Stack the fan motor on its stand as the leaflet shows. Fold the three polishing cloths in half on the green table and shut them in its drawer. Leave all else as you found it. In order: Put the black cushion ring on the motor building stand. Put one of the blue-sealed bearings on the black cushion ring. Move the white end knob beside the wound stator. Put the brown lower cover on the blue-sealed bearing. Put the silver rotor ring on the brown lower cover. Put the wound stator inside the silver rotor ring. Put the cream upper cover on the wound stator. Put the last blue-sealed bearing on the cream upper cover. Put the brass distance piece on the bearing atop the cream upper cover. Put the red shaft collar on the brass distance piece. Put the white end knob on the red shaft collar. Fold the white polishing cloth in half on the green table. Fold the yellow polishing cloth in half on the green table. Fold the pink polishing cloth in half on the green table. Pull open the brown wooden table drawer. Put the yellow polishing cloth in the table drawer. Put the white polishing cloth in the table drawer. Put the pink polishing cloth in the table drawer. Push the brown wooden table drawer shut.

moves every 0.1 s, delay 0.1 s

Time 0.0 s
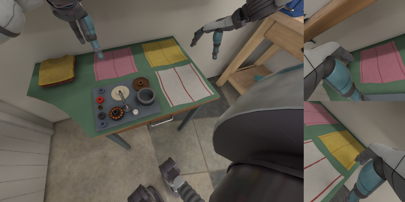C559 R566596387500600501437499578119t521486652i530630654m506630655e623455306 L440570352501600500562500422119t522514652i530370654m506370654e369527254 E461560

hold
E502491
E508468
E516435
E525401
E531376
E534363
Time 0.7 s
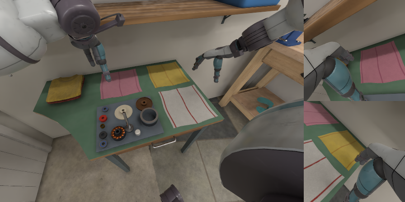C547 R575599380500600501442499581119t521486652i530630654m506630655e626458296 L446573353501600500558500419119t522514652i530370654m506370654e371530259 E464547

E533366
E529383
E522413
hold
hold
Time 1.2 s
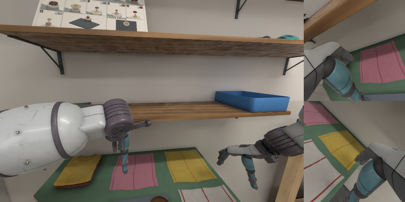C509 R598611363500600501456499590119t521486652i530630654m506630655e635470272 L467585358501600500543500410119t522514652i530370654m506370654e377542278 E474510

hold
hold
hold
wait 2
E496502
E478513
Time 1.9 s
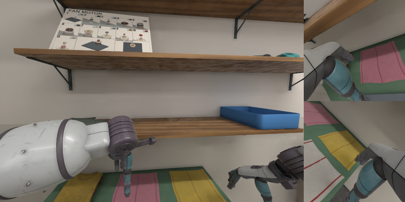C505 R601612361500600501458499591119t521486652i530630654m506630655e636472269 L470587359501600500541500409119t522514652i530370654m506370654e378543281 E475505

E449533
E414555
E384574
E366585
E363587
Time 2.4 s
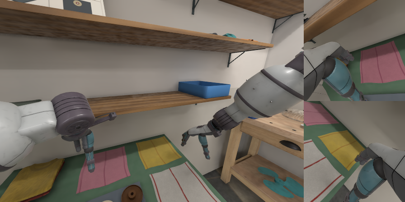C518 R547608390500600501428499570119t521486652i530630654m506630655e613468316 L426583340501600500572500430119t522514652i530370654m506370654e368539234 E454519

E374580
E400564
E435541
hold
hold
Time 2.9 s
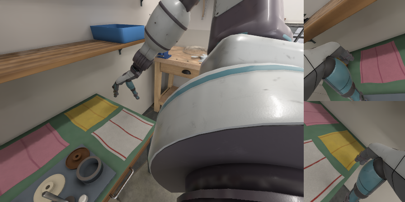C538 R457602393500600500402499522119t521486652i530630654m506630655e552461365 L380576287500600500597500478119t522514652i530370654m506370654e386533167 E423538

hold
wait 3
E501500
E511501
E534504
E565507
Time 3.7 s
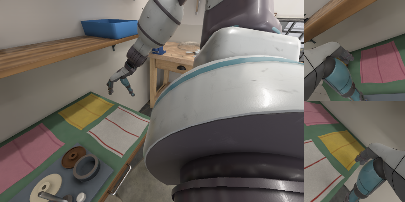C540 R451601392499600500402499518119t521486652i530630654m506630655e547461367 L378576283500600500598500481119t522514652i530370654m506370654e388532163 E420540

E597510
E625512
E645514
E656516
E657516
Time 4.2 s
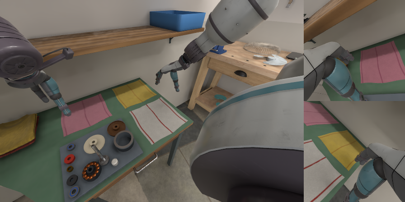C543 R534600395500600500423499564119t521486652i530630654m506630655e606460327 L417575335501600500577500436119t522514652i530370654m506370654e368531225 E449543

E648515
E630513
E603510
E569507
hold
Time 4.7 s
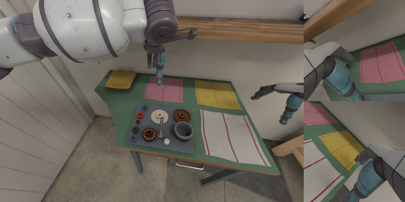C547 R635599326500600501487499599119t521486652i530630654m506630655e641458228 L509573363501600500512500401119t522514652i530370654m506370654e398530316 E493547

hold
hold
hold
hold
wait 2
B497502496
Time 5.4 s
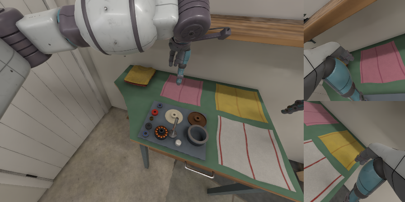C548 R646599308500600501500499600119t521486652i530630654m506630655e639458209 L525573360501600500500500400119t522514652i530370654m506370654e409530328 E500548

B488506486
B475513471
B462520456
B453525445
B448528439
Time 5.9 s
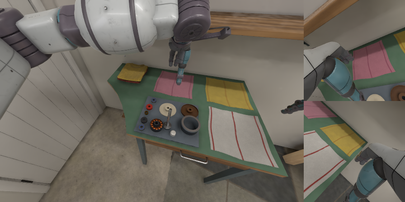C548 R646599308500600500500500600119t521486652i530630654m506630655e639458215 L525574360500600499500499400119t522514652i530370654m506370654e407530328 E500548

B447529438
B451527441
B458524449
B467518460
B479511474
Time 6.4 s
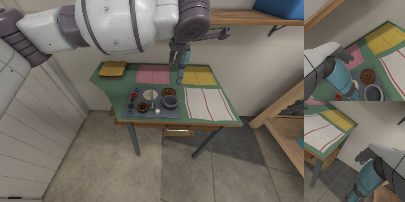C547 R646599308500600501500499600119t521486652i530630654m506630655e640459214 L526573361500600500500500400119t522514652i530370654m506370654e408530330 E500548

B492504490
hold
hold
hold
hold
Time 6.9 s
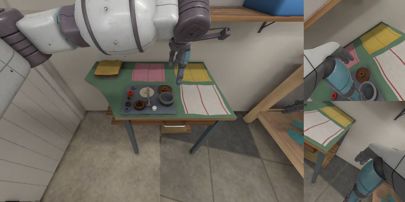C548 R646599308500600500500500600119t521486652i530630654m506630655e639458208 L525574360500600499500499400119t522514652i530370654m506370654e409530327 E500548

hold
hold
hold
hold
hold
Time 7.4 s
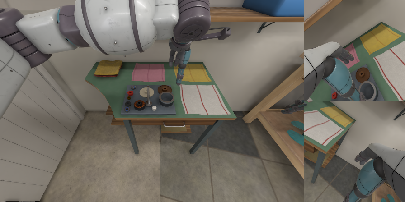C548 R646599308500600501500499600119t521486652i530630654m506630655e639458209 L525573360501600500500500400119t522514652i530370654m506370654e409530328 E500548

hold
Li499500500m500502500
Li497500500m500524498
Li495500500m500553482
Li494500499m502565454
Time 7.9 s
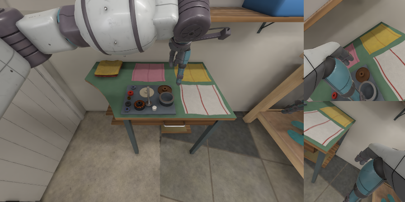C548 R646599308500600501500499600119t521486652i530630654m506630655e639458209 L525573360501600500500500400114t522514652i528370653m506387653e409530328 E500548

Li495500499m503546450
Li497498499m502519465
hold
Lm500502492
Li499500500m500501494
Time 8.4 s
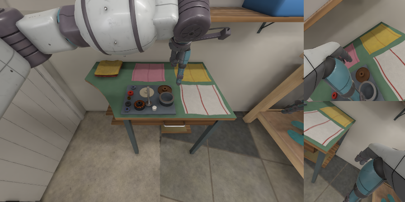C548 R646599308500600501500499600119t521486652i530630654m506630655e639458209 L525573360501600500500500400085t522514652i522371653m508445598e409530328 E500548

R496499503500498500500t500501500i500499500m500499500 L497500500500501500500t500498501i500503501
R489498507500496500500t500501500i500499500 L491500499500503500500t500491503i500509503m500500497
R480496512500492500500t500502501i500498501m500497500 L483501499500505500500t500497501i500502501m500499500
R472494517500489500500t500503501i500498501m500499500 L477501498500507500500t500492502i500507502
R468493520500487500500i500497501m500497500 L473501498500508500500t500483503i501516503m500500497
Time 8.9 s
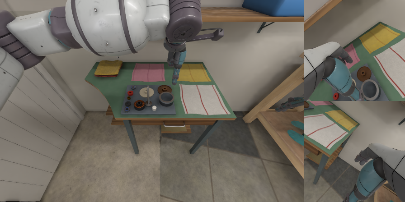C548 R640598312500600501491499600119t521488652i530628654m506628654e638457212 L521573360500600500494500400077t522508653i522376655m508446592e405531327 E500548

R467494521500486500500t500503501i500499500m500499500 L473501498500508500500t500499500i500501500m500500501e466504486
R468494521500486501500t500503500i500497500m500496500 L473502498500508500500t500503498i500498498m500500501e465501484
R469494521500487501500t500505501m500498500 L473501498499508500500t499505498i499495498
R468493521500487500500t500519503i500489503m500493501 L473501498499508500500t500500499i500501499
R467493521500486500500t500501500i500498500m500498500 L473501498500508499500t500497500i500503500
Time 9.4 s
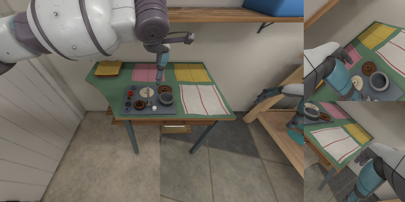C548 R623594323500600500467500594109t521495654i530623655m506625654e634454225 L506574359500600500479500402070t521504654i521382655m508445593e387532319 E500548

R467493521500486501500t500499499i500498499m500496500 L473501498500509499500t500496500i500504500
R468493520500487501500i500502498 L473501498500509500500t500496500i500504500
R469494520500487501500t500500499i500498499m500496500 L473501498500508500500t500497500i500504500e472502479
R468494521500487501500t500511501i500492501m500495500 L473501498500508500500t500497500i500504500e472501478
R468494521501486500500t501527501i500482502m500490500e494502522 L473501498499508500500t500494500i500504500e473503478
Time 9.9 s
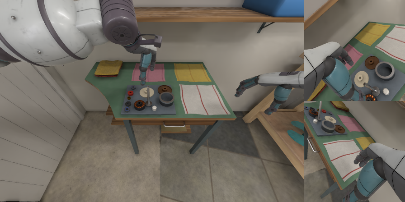C548 R605591334500600500444500583099t522498654i530618655m506618655e628451240 L492575358500600501464501407061t522498654i522388655m508445593e371535309 E500548

R468493521501486500500t500499500i500499500m500499500e499506518 L473501498499508500500t500497500i500504500e474504477
R468494520500487501500t500492499m500499500e503509518 L474501498500508500500t500495500i500504500e475504476
R468495521500487501500t499489499m500500499e504512519 L474501497500508500500i500504500e476504476
R469497522500487501500t500498499i500499500m500497500e506514521 L475502498500508500500t500494500i500504500e477504476
R469499522500487501500t500501499i500497500m500497500e507517523 L476505498499509500500t500492500i500504500e480505478
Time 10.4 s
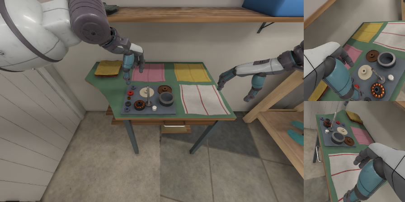C548 R588587345500600500425500567091t521503654i530614655m506613654e626454251 L478575356500600501450501413051t522492654i522395655m508445593e357537296 E500548

R469501523500487501500m500496500e508520524 L479508499499509500500t500491500i500504500e483505479
R470503524500487500500t500503500i500497500e508523526 L482513499500508500500t500497500i500504500
R470504524501488500500t500505500i500497500m500496500e507525527 L486517499500507500500t500497500i500504500
R470504524501488501500i500497500e504524528 L490521500499508500500t500497500i500505500
R470504524500487501500t500504500i500497500m500496500e501524530 L492523500499508499500i500505500
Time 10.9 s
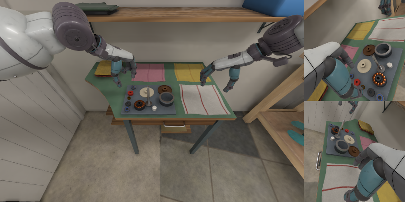C548 R571588357501600500412501547081t522507653i530609655m506608654e629464265 L468581356500600501438500422040t522483654i522401655m508445593e349540286 E500548

R469504524500487501500t500504500i500497500m500497500e501526530 L494525500500508499500t500496500
R469504524501487501500t500504500i500497500m500496500e502530530 L495526501500507500500t500496500i500503500
R470504524501488501500t500504500i500497500m500496500e499529530 L495527500500507500500t500495499i500506499
R470504524500488501500t500504500i500496500m500495500e495528531 L495527500500508500500t501481496i502521496m500500497
R469504523500487501500t500504500e493530532 L495527500500508500500t500499500i500501500m500501500
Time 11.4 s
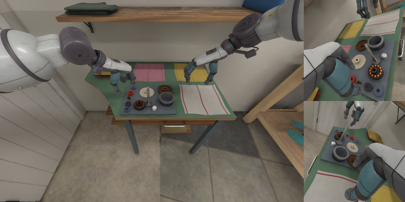C548 R555590370500600500403500525070t522513653i530604655m506602654e628477282 L465595356500600500427500432028t522476653i522409654m508445593e346546282 E500548

R473503521500489501500t500504500i500496500m500497500e495530527 L495523500500507500500t500499500i500500501m500500501
R480503516501492500500i500496500e497525520 L496518500500505500500t499507502i498491502
R488502509501495500500t500512499i500492499m500495499e499516511 L498510500500503499500i499496500
Rt499500500i500499500m499500500
Rt500498500i500501500m500501500 L500500499500500500500t500501500
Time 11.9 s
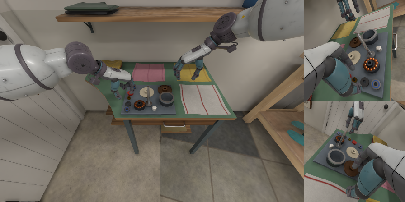C548 R544592378501600500400501509054t522522653i530596654m506596654e625490294 L463604356501600500421500439027t521475654i522409655m508445593e345550280 E500548

R500499500i500502500
hold
L500503500499500499500
L499505501497500497500i500501500
L499509501494500495500
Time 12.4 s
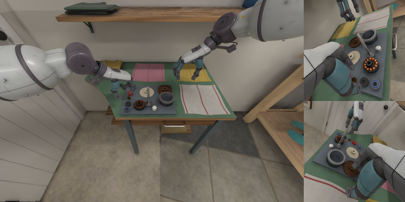C548 R544592379500600500400500510060t521518653i530598655m506598654e625490295 L463605356501600499421501439028t521475654i522409654m508445593e345550280 E500548

L499512502491500494500
L498515502490500493500
L498515502490500492500t500499500i500499500
L498515502490500492500i500501500
L499515502489500492500i500501500
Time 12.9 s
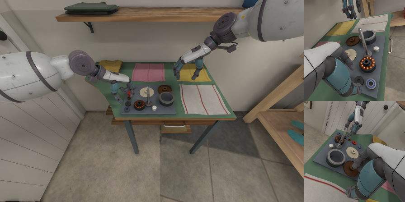C548 R544592378500600500400500510060t521518653i530598655m506598654e625490294 L463611356514598483421500439027t521475653i522409654m508445593e345554279 E500548

L499514501491500493500
L499511501493500494500
L499506501
L500502500498500499500
hold
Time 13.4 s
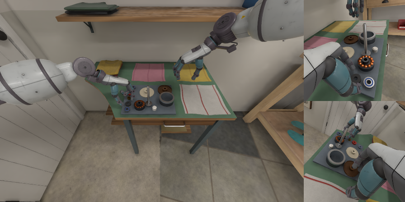C548 R544592378500600500400500510060t521518653i530598655m506598654e625490294 L463617356523593471421500439027t521475653i522410654m508445593e346560280 E500548

hold
L500501500
L500503501e500497501
L500506501
L500507501
L500508501
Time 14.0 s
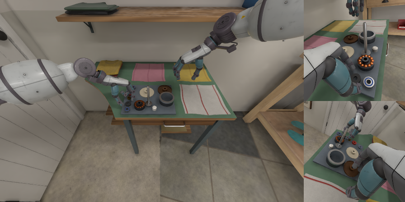C548 R544592379500600500400500510060t521518653i530598655m506598654e625490295 L463618356523593470421500439027t521475653i522410654m508445593e347559280 E500548

hold
hold
hold
Lt499496500i500502501
Lt499494500i500504501
Li501505500
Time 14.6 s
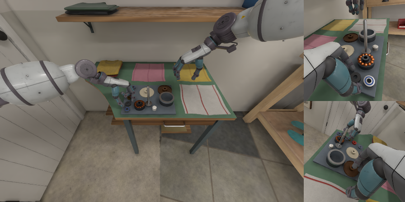C548 R544592379500600500400500510060t521518653i530598655m506598654e625490295 L463620356523593470421500439026t522474654i522410655m508445593e347560281 E500548

L500502500t500493499i501508499
Lt500494499i501507499
Li500505500
Lt499494499i500504500
Lt499494500i500504500
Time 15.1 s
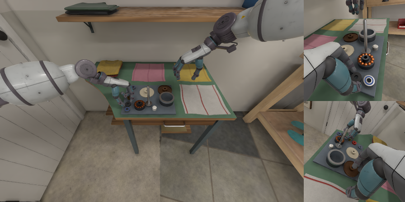C548 R544592379500600500400500510060t521518653i530598655m506598654e625490295 L463620356523593470421500439017t522470653i523419655m508445593e347560281 E500548

Li500505500
Lt499498500i500501500
Lt500495498i501503499m500500499
Lt500493498i501504498m500500496
hold
Lt500492499i500505499m500500496
Lm500500496
